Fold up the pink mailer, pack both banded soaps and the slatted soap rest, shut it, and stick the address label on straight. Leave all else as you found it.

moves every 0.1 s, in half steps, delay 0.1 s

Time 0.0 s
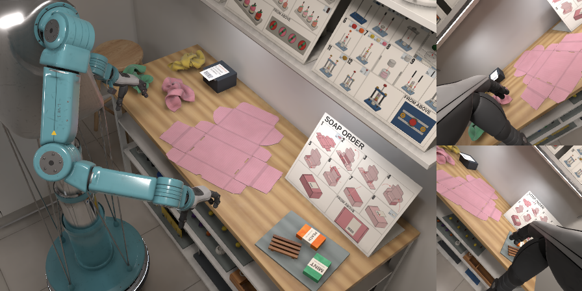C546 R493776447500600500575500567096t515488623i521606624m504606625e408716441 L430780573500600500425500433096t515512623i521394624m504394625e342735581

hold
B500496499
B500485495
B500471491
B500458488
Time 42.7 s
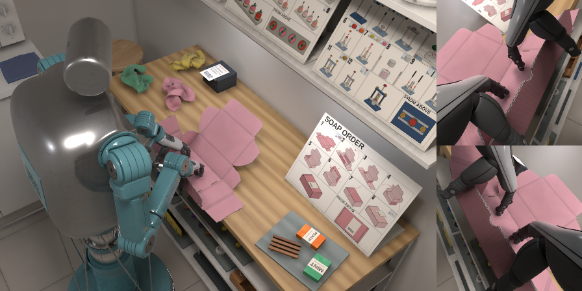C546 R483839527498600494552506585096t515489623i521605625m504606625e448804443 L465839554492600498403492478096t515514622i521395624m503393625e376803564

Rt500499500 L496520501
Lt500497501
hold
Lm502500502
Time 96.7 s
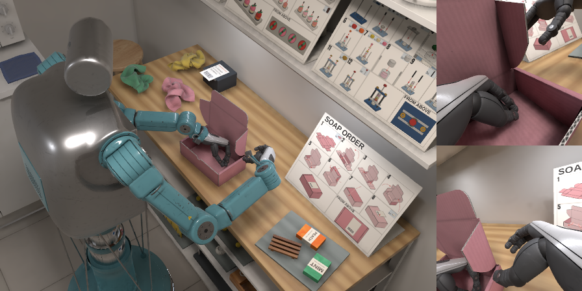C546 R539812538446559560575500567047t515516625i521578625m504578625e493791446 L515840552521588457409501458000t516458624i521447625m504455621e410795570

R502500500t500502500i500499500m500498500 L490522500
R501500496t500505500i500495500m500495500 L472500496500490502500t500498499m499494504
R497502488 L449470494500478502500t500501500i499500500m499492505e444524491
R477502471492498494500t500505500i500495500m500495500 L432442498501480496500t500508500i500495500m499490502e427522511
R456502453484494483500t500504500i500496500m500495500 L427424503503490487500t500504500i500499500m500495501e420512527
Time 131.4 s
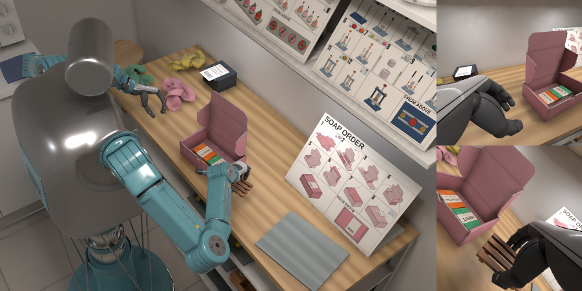C546 R521817513509598515560483578053t515512624i521580625m504580625e498774413 L450808590537579451420500440029t515475625i521431625m504431625e340765602

R433500580512512489500
R433500582505510495500
R433500582500510498500e466564601
R434500584498510500500e466552609
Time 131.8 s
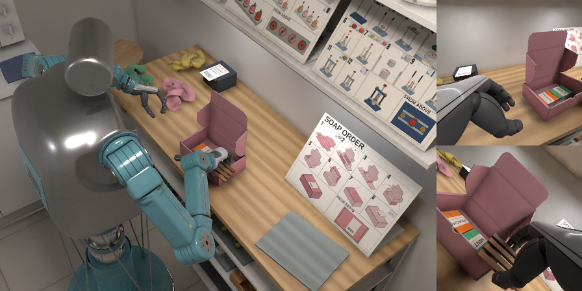C546 R507817530516597518565476572053t515512624i521580625m504580625e489790432 L450808590537579451420500440029t515475625i521431625m504431625e340765602

R443502588497510503500
R459504594493510506500
R493504598488510511500
R522504591485510516500
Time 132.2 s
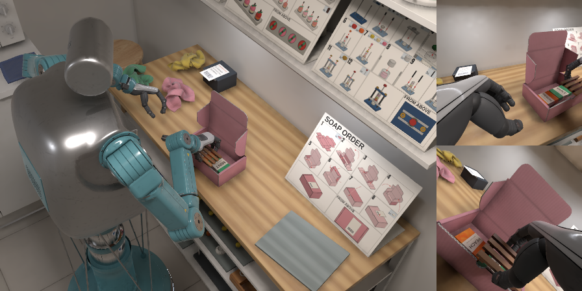C546 R499817550513598512572483568053t515512624i521580625m504580625e483796457 L450808590537579451420500440029t515475625i521431625m504431625e340765602

R524502556
R511500520497502505500
hold
hold
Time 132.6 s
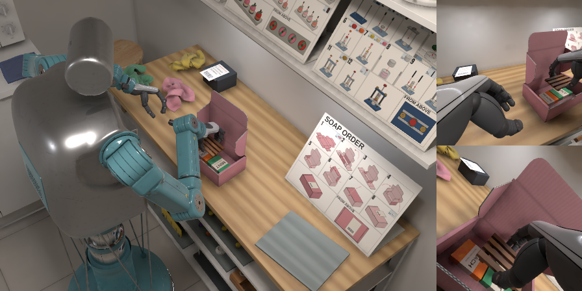C546 R501818557507599507574490566053t515512624i521580625m504580625e484794467 L450808589537579451420500440029t515475625i521431625m504431625e340765602

R500500500
hold
R503514503497500503500
R510540508492500508500
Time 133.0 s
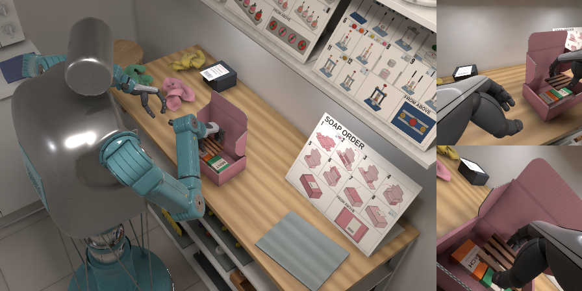C546 R502819557507600506574491566053t515512624i521580625m504580625e484794467 L450808590537579451420500440029t515475625i521431625m504431625e340765602

R513560511491500513500
R510566508492500510500e500498508
R505556503e500500502
R502536501
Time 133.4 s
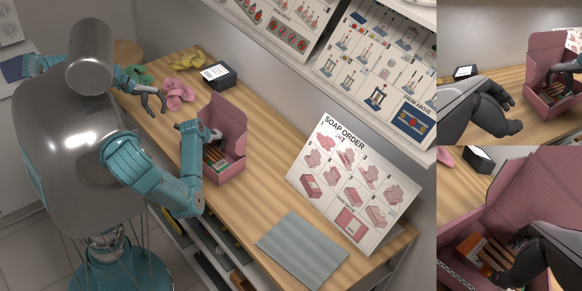C546 R503831559500600500575500566053t515512624i521580625m504580625e483794469 L450808590537579451420500440029t515475625i521431625m504431625e340765602

R500518500500500500500t500509499i500495499m500497499
Rt500499500i500499500m500499500
Ri500501500m500501500
Rt500499500i500502500m500502500
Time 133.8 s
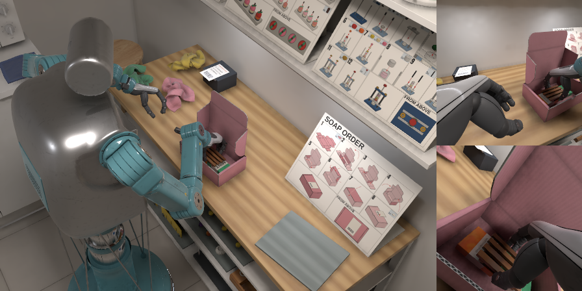C546 R503834559500600500575500566056t515510624i521581625m504581625e483794469 L450808590537579451420500440029t515475625i521431625m504431625e340765602

R500500500t500499500i500503500m500503500
Rt500498500i500503500m500503500
Rt500495500i500505500m500505500
hold
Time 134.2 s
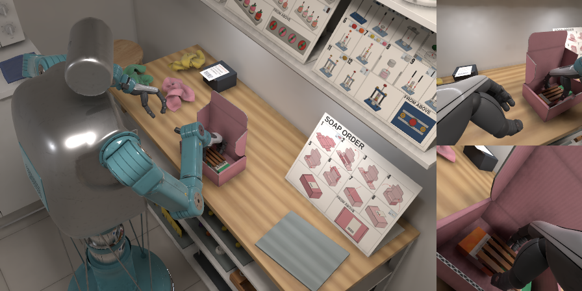C546 R503834559500600500575500566061t515509624i521585625m504585625e483794469 L450808590537579451420500440029t515475625i521431625m504431625e340765602

Rt500497500
hold
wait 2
R495458495502500501500t500501500i500499500 L515506492506504499500
R489420488508500500500t500503500i500497500m500497500 L531512484510508498500i500499500
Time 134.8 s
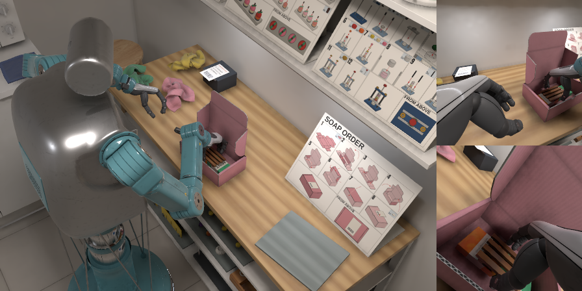C546 R503833558500600500575500566067t515506624i521587625m504587625e483794469 L450808590537579451420500440029t515475625i521431625m504431625e341766602

R486420483515498501500i500498500m500499500 L538514479514510497500
R485440481519498502500t500508500i500495500m500497500 L538514479514510497500
R486450485519500502500t500504500i500496500m500496500 L540514478514510497500
R489450488521500501500t500502500i500498500m500498500 L540514478514510497500m500499500
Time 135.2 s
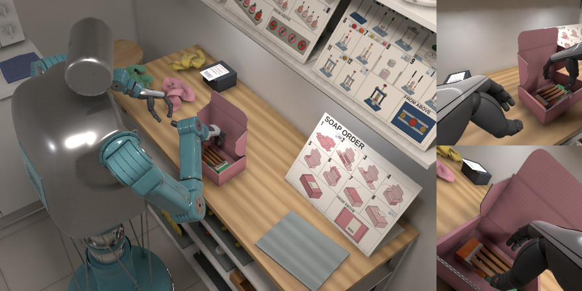C546 R500817555499599512574492567059t515510625i521584625m504585625e484795463 L458812585535583456416507447029t515475625i521431625m504431625e349776599

R493446496519498502500t500507500i500494500m500496500 L538514479514510497500
R497438503519498502500t500504500i500495500m500496500 L537516481512510497500
R501426514518498500500i500495500m500495500e517488510 L539516481511510495500
R506416523516496500500t500503500i500495500m500495500 L539516481513510495500t500501500
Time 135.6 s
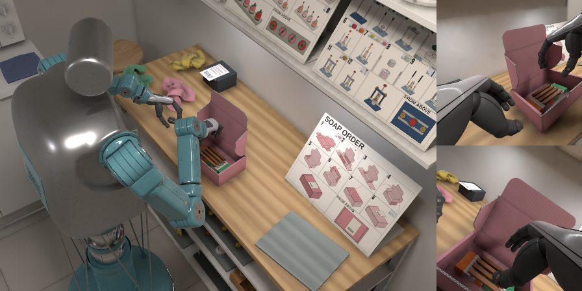C546 R499805556498596526574483565049t515516625i521578625m504581626e485795462 L466815581534586461412514454030t515475625i521431625m504430625e357783597

R508412527516496500500t500504500m500495500e538472530 L536516479514510497500
R508412527516498500500i500495500m500495500e544466529 L535522481512510497500
R510414524516498500500t500504500i500496500m500495500e540466530 L525532486508508498500
R510414526516496500500t500504500i500495500m500495500e545458526 L514538490506504499500
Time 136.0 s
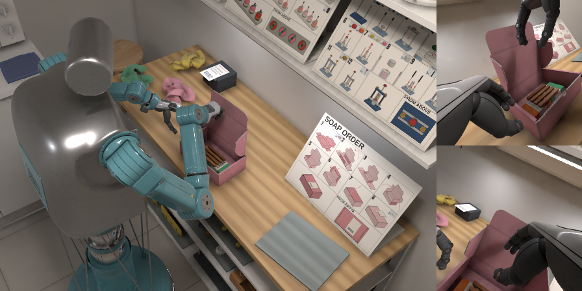C546 R501786562498593538572475564040t515519625i521573625m504575625e493788468 L474819577533588466409520463031t515476625i521431625m504430625e364787594

R516422533515496501500t500504500i500495500m500495500e542456529 L503532495
R529436543513498501500t500505500i500495500m500495500e536454532 L497522497
R547464559t500505500m500495500e538450530 L498516499
R561488566504500499500t500505500i500498500e537450526 L495520497
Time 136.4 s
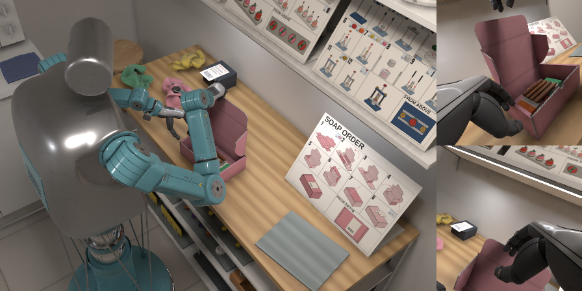C546 R505771570497588547571470563029t516524625i521567625m504569626e502778475 L475825576534588468409522464031t515476625i521430625m504430625e364789592

R545500543502500500500t500504499i500497499m500498499e520470516
R518502516t499502500i500499500m500499500e505492503
Li499500501
hold
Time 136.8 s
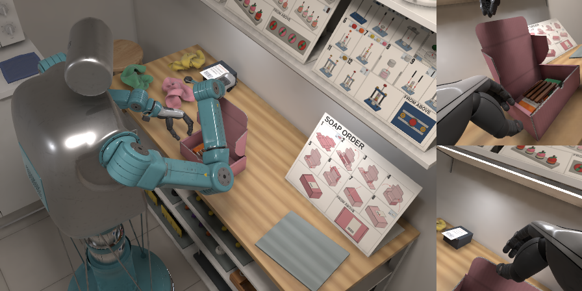C546 R512770577497588547571469563023t515528624i521565625m504566625e505774477 L475825576536588468410523464031t515476625i522429625m504430625e364789592

L498518499i499501501
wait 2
R504502501
hold
Li499501500
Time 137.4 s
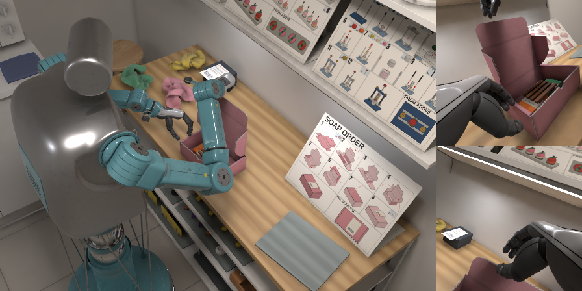C546 R512770577497588547571469563023t515528625i521565625m504566625e505774477 L475825576536588468410524464031t515476625i522430626m504430625e363789592

hold
hold
R500520500501500498500t500502500i500499500m500499500 Li498501500
R500538498505498495500t501507498i500496499m500497499
R500546498507498494500t500505500i500495500m500495500
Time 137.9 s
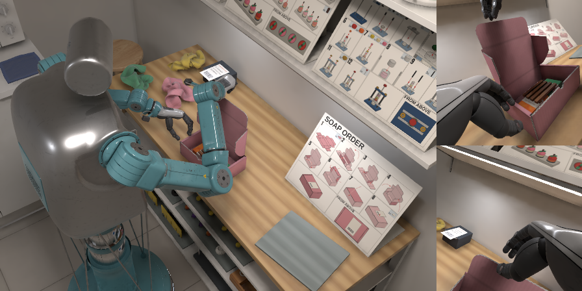C546 R512774577498587549570466563020t515530624i521564625m504565625e504777475 L475825576536588468410524464031t515476625i521430625m504430625e363789592

R500542498507500494500t500505500m500495500
R500528500504500493500i500497501m500496501
R500512500506500492500t500504500i500496500m500495500 Li499502501
R500504500508500492500t500504500i500495500m500494500
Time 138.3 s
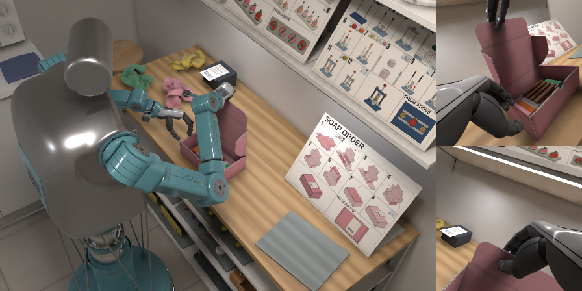C546 R512780577503585553568460561010t515535624i521560626m504559626e501781471 L475825576536588468410524464031t515476625i521430625m504430625e363789592

R498502499508500490500t500504500i500494500m500494500
R498502499509500487500t500504500i500495500m500494500
R498504499513500487500t500505500i500495500m500495500
R497504497515500484500t501510496i499493497m500497498
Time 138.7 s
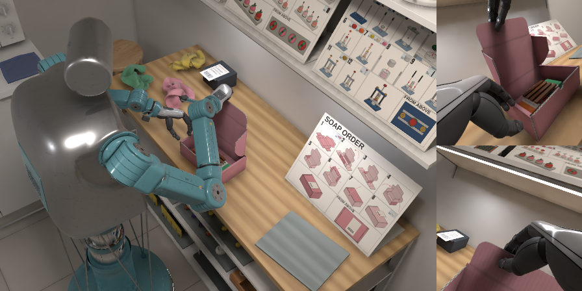C546 R512780577510580559564450558002t515537625i521556627m504552626e499784467 L475825576536588468410524464031t515476625i521430626m504430625e363789592

R495506495516500482500t502521491i499485493m501495496 Li500501499
R492508494516500482500t503529485i498479489m501492494e479524474
R490508492515500484500i498481490e479522474
R490508492515500484500t502527487i498480491e476522477
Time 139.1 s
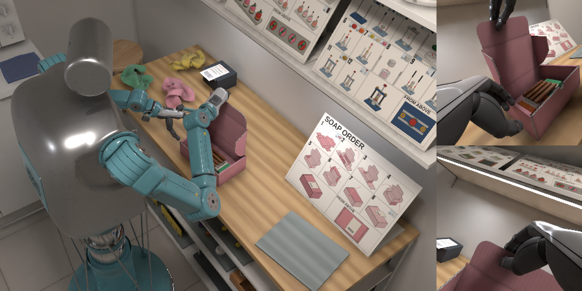C546 R510780575519571568557436551000t516540623i523555625m505552624e494789462 L475825576536588468410524464031t515476625i521430625m504430625e363789592

R490510494515500484500m500492496
R490516492518500481500
R489522488519502477500 Li499502500
R489530486519502477500
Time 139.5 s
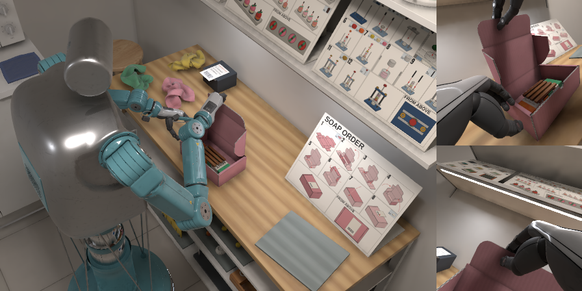C546 R507781573528558576547422542000t515541623i518556625m504552625e486795457 L475825576536588468410524464031t515476625i522429625m504430625e364789592

R491538488520500479500t503525488i501478490m500491495
R494548491518502481500e406536485 Li498503500
R494554493513502485500t502518492i501482492m501492496e406530494
R492554494503500493500t499505498i498493497m501496498e435518495
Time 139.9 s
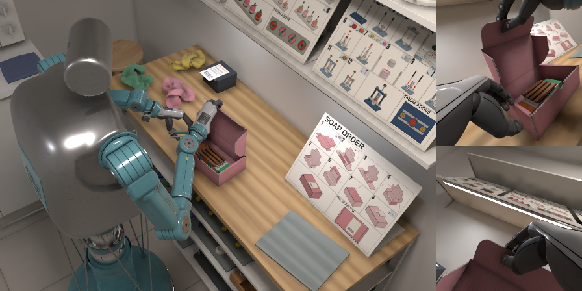C546 R505786570536542583535411530000t516543623i522555626m503554625e469802453 L475825576536588468410524464031t515476625i521429625m504430625e364789592

R495548495495500505500t499499500i496501500m501499499e475508491 Li499503500
R500538498487502515500t499499500i497503501m500499500 Li499504500
R502530500481502523500t500502499i498503501
R504506501476500528500t501501499i499502500m501496498
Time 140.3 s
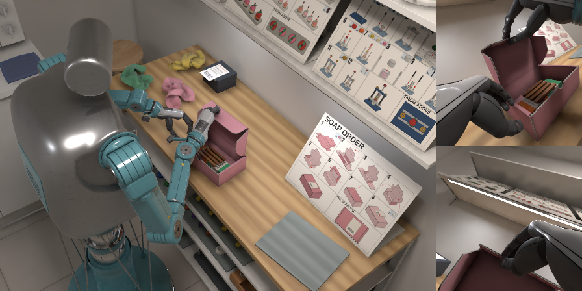C546 R503792569533550580541416536007t514538624i518557626m504562628e471802451 L475825576536588468410524464031t515476625i521430625m504430625e364789592

R505482503472500531500t501500499i499502499m501494497
R505470505471500532500t501493499i500509499m500501496
R501462506471498532500t500496500i501505500m500498497
R488450509475496533500t500490501i502507500m500505498 Li500503500
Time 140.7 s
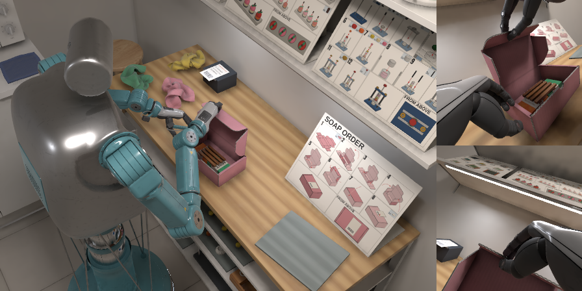C546 R503787569520570568557435550014t515534623i518563625m504562625e487795455 L475825576536588468410524464031t515476625i521430625m504430625e364789592

R479438515477496534500t500494501i502502500m500504499e551458566
R500432527477496532500t500490501i502507500m500510501
R529440536474498529500t500497500i501502500m500504501
R550470546474498529500t500493500i501507500m500507501e554426570
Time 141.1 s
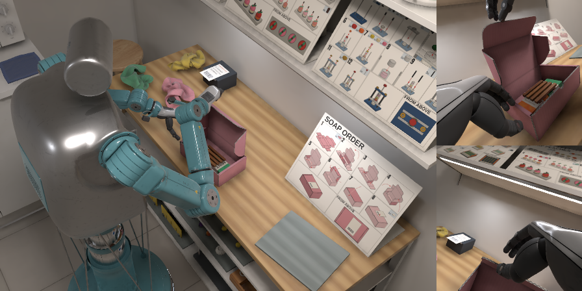C546 R503774574501584555568459561028t515525624i520569625m504569625e498784471 L475825576536588468410524464031t515476625i522430625m504430625e364789592

R555500549477500526500t500494500i501506500m500506500e545430551 Li499503500
R538508530486500518500
R513504511
hold
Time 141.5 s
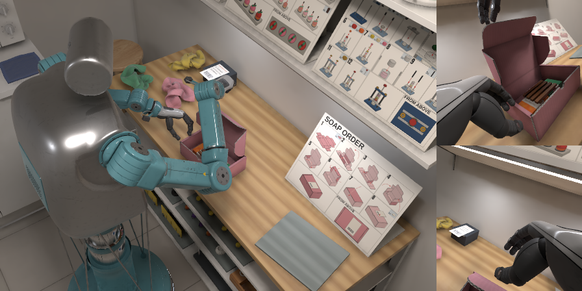C546 R510774580489589545572476565039t515520624i521574625m504574625e504774478 L475825576536588468410524464031t515476625i522431626m504430625e364789592

hold
R497520497494500508500t500497500i500502500m500502500
R489536490485500516500 Li498503500
R482548484479500524500t500496500i500503500m500503500
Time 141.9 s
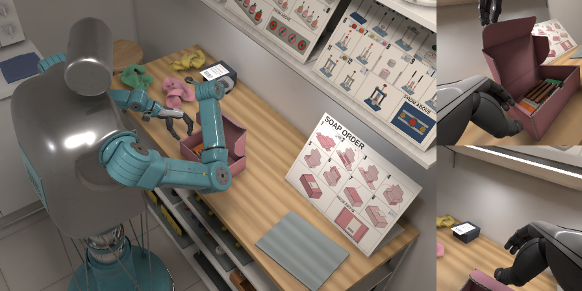C546 R508778578484590541573483566043t515518624i521576625m504576625e503775478 L475825576536588468410524464031t515476625i521431626m504430625e364789592

R477556481475500526500t500498500 Li498502500
R479564480475500526500t500498500
R481568482481500523500
R476564477496500509500 Li499502499
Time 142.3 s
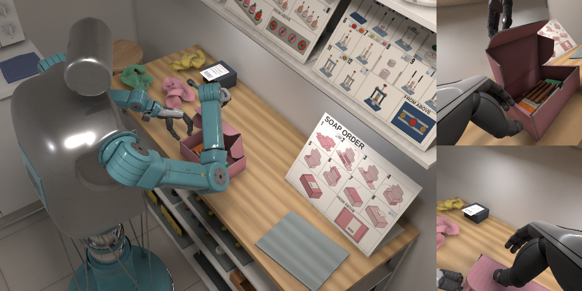C546 R503790574467591526574508567047t516516624i521578625m504578625e501777479 L475825576536588468410524464031t515476625i521430626m504430625e364789592

R468556471513502495500t499499500
R468546471521502483500
R471540474523500476500t499502500
R476536479525500474500 Li500503500
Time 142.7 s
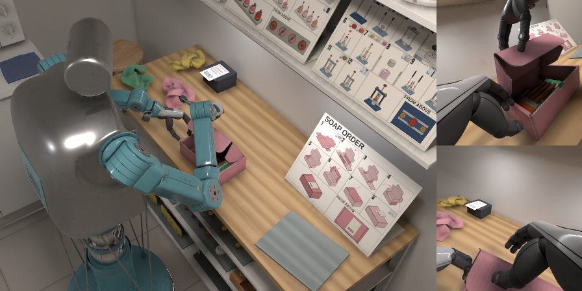C546 R497799568475590537575493566051t516512624i521578625m504578625e495787466 L475825576536588468410524464031t515476625i521430625m504430625e364789592

R479536482525500474500t498505500
R482536484524500472500t498506500e465532440
R482536486524500472500t498507500
R485538487524500472500t497507500 Li499504500
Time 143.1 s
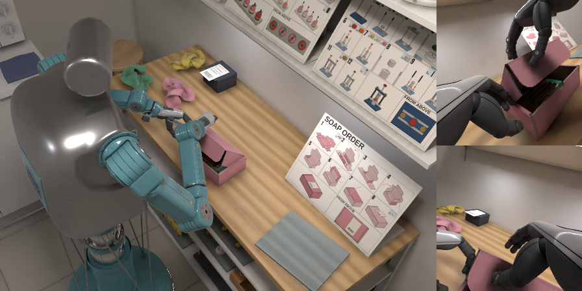C546 R492805564492585552571468563050t516513624i521578625m504578625e488794454 L475825576536588468410524464031t515476625i521429625m504430625e364789592

R487536489523500474500t497507500
R495526495516500482500t497507500
Rt497507500
R505504505
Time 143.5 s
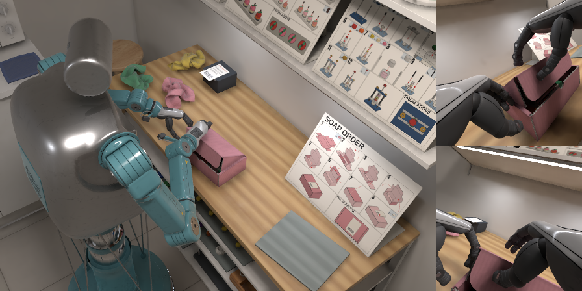C546 R490810563501579561566454559048t515515625i521578625m504578625e481798447 L475825576536588468410524464031t515476625i521430625m504430625e364789592

Rt498507500 Li499504500
Li499504500
R505506503503500495500
R501518498511502487500
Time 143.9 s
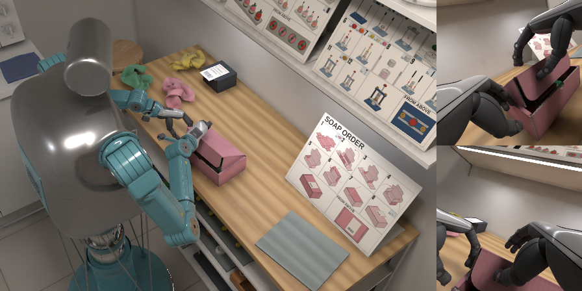C546 R490810563502579561566453559046t515517625i521578625m504578625e480798447 L475825576536588468410524464031t515476625i521430626m504430625e364789592

R496528493520502479500
R494532493523502474500
R495532495521500475500t498504499
R497528497518500479500e425516489
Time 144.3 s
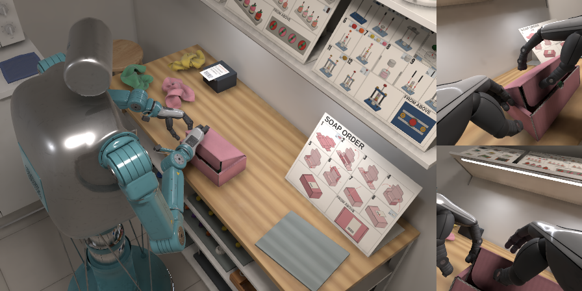C546 R488815561514569571558436551045t515518625i521578625m504578625e467802441 L475825576536588468410524464031t515476625i521430626m504430625e364789592

R497522497511500485500t498503499
R495512495498502499500t497502499 Li499504499
R494504493486502511500
R492498492479502517500t497500500
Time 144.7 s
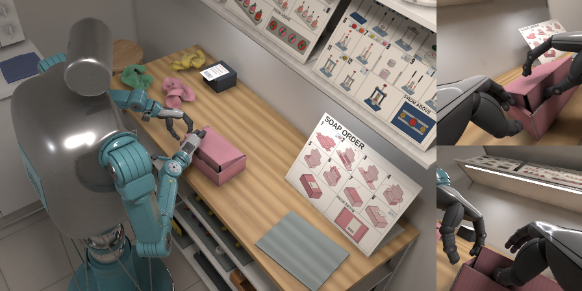C546 R487818559515569571558436550044t515518624i521578625m504578625e463803440 L475825576536588468410524464031t515476625i521430625m504430625e364789592

R490502492477504516500
R484514492473506515500t500498500
R481530488468506514500t502497500m500497500 L496512499
R483538490466508514500 L498496499
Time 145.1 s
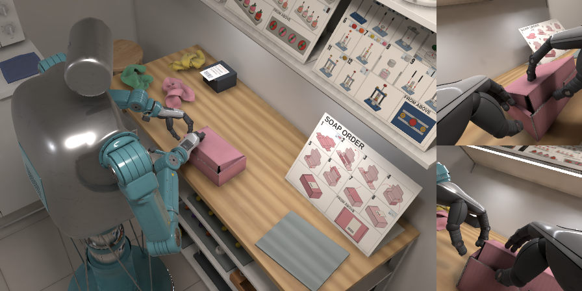C546 R483821556509583556566453559047t513518624i521578625m504581625e468802442 L475825576536588468410523464031t515476625i521430625m504430625e364789592

R486530493470506511500m500495500e505500530 L500476500
R493492497481504507500e512498524 L504458501i499502500
R498464499 L504458501i500498500
R500472500m499500500 L502476501i501497500
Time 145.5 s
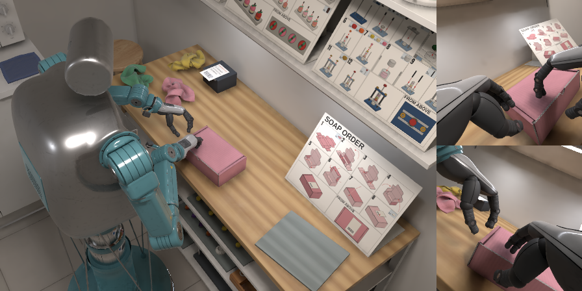C546 R481822555506590543570466562046t515516624i521578625m504576625e469802447 L475818576534589468409521464029t515476625i520433625m504430625e365788594

R500490500m500501500 L500492500
hold
Rm500501500
hold
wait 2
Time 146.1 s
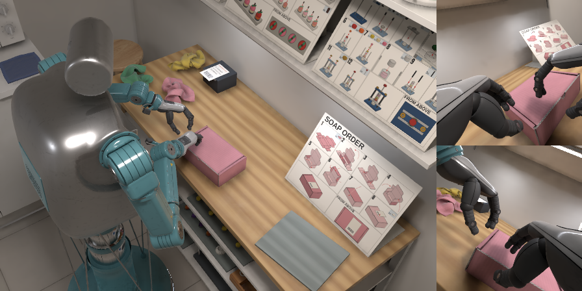C546 R481820555506590543570466562047t515516624i521578625m504577625e469802447 L475817576533589468409521464031t515476625i521431625m504430625e365787595

hold
R539486484493496506500 L493478522502484501500
R581470468488494509500t501505500i500497500m500498500 L487456548507470504500
R599462460486492511500t500502501i500498500e597458477 L484450570512468505500
R597464460487492513500t500504500i500495500m500495500e595450475 L483454584514474505500
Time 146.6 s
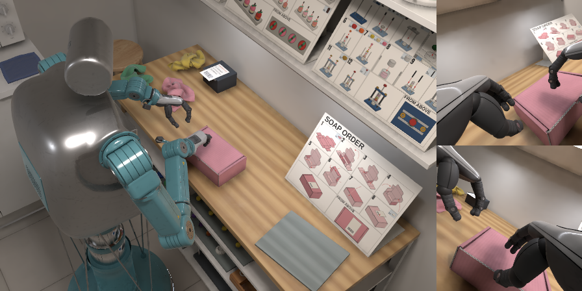C546 R495816549500593536570474567043t515519624i521576625m504576625e482797444 L473810585536591477416521451031t515476625i521431625m504430625e364787594

R597464460487494513500t500504500i500495500m500495500 L481462595515482505500
R597466457487494513500i500495500m500495500 L482470599518488506500
R595470449489496513500t500504500i500495500m500495500 L483476603518492506500
R592474445491498514500t500503500i500496500m500496500 L483476603518494506500t500499499i500499500
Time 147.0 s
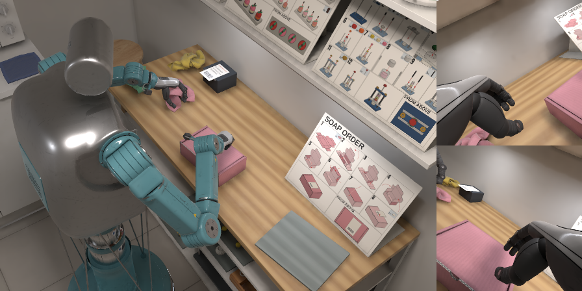C546 R515808539489596528569487572033t515522624i521570625m504570625e498785438 L469803607534594492420524445031t515476625i521431625m504430625e362780602

R589478442493498514500t500503500m500497500 L481476601518494506500t500499500i500500501
R589478440493498514500t500504500i500497500m500497500 L483476601518494506500
R588480438493500514500t500501500i500499500m500499500 L483476601518494506500i500501500
R588482438495500515500t500505499i500496499m500498499 L483476603518494506500
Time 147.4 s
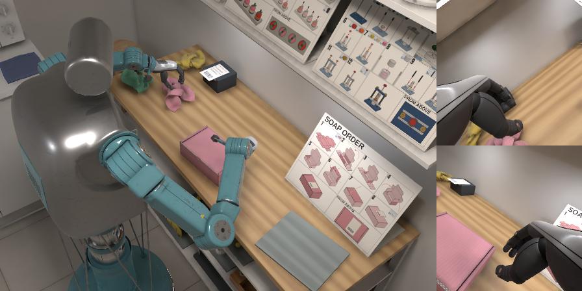C546 R534804526479595522569498573026t515526624i521567625m504567625e506775430 L465798629530595506421528445030t515476624i521431626m504430625e360771608

R588482438495500515500t500501500i500498500m500498500 L483476603518492506500m500501500
R583480443495500514500t500502500m500499500 L483480594518494506500
R551488465496500507500t501508498i499495499m500497499 L489486558511496504500
R518496488t500499500i499500500m501500500 L495496522
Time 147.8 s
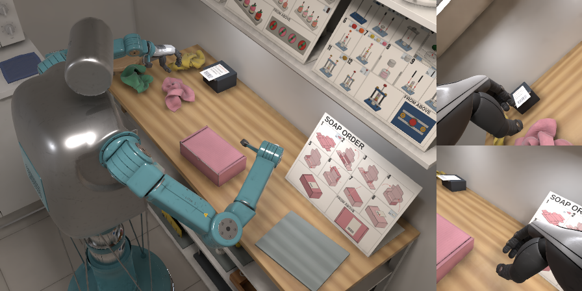C546 R549800515470594519568506573021t516529624i521564625m504565625e510768427 L462794648525595517422531445029t515475625i521431625m504431625e360766612

Rt500505499i500496499m500498499 L499500502
Rt499497502i500502501m500501501
Rt500501500i500499500m499500500
Rt500506499i500497499m500498500
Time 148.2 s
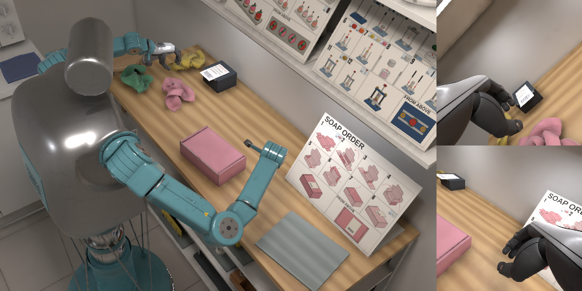C546 R549800515471594519568507573019t515530624i521563625m504565625e510768427 L462794648525595518423531445029t515475625i521431625m504431625e360766612

R500506500t500499500i500502500m500500501 L500506500
R500522500m500501501e500524502 L500522500e501526498
R500538500e501548504 L500538500e505550497
R500546502m500501500e501558504 L502546500e505562497
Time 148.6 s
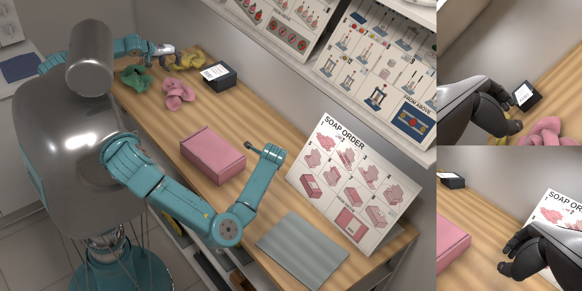C546 R549805515471594519568507573020t515530624i521564625m504565626e510773428 L462798648525595517423531445029t515475625i521431625m504431625e360771611

R500538502e503550503 L502538501e505556497
R500524500e500536502 L500526500e503542495
R500508498e499518502 L498508499e503522495
hold
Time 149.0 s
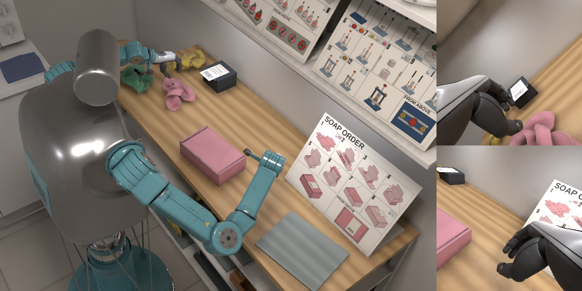C546 R550810515471594519568507573021t515529624i521565625m504565626e510781428 L462804648526595517423531445029t515475625i521431625m504431625e361780610

hold
hold
hold
L529512518505500495500
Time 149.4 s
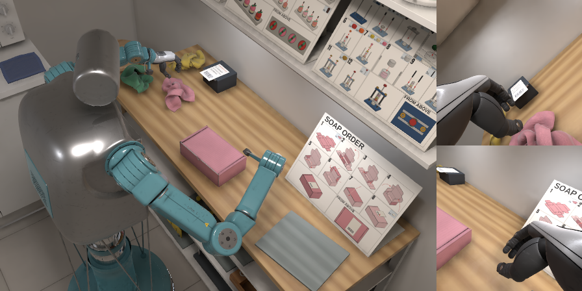C546 R549810515471594519568507573021t515529624i521565625m504565626e510781428 L462804648525595517423531445029t515475625i521431625m504431625e361780610

L556524536508500490500
L568528543509500487500
L568528543511500487500
L567528542511500487500
